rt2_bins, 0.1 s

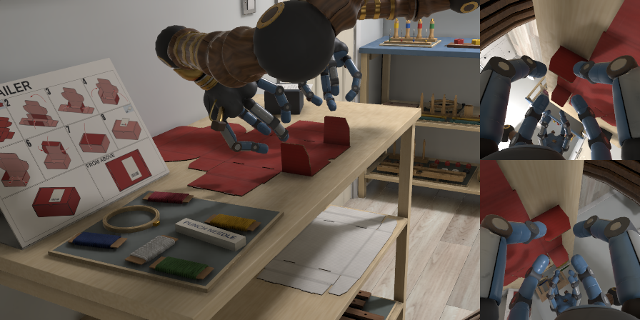R 486 -163 114, -43 55 -72, -34 64 69, 60, tips 0 -40 178, 39 0 179, 0 39 179, -39 0 179. L 494 167 113, -45 -54 -72, 36 62 -69, 60, tips 0 40 179, 39 0 179, 0 -39 179, -39 0 179. Base. Camera -83 1254 485, 49 -81 -33, -86 -51 -5

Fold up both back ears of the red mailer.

0 145 125 126 128 124 99 176 128 128 128 128 128 128 128 128 128 128 128 128 146 131 125 129 124 156 176 128 128 128 128 128 128 128 128 128 128 128 128 128 128 128
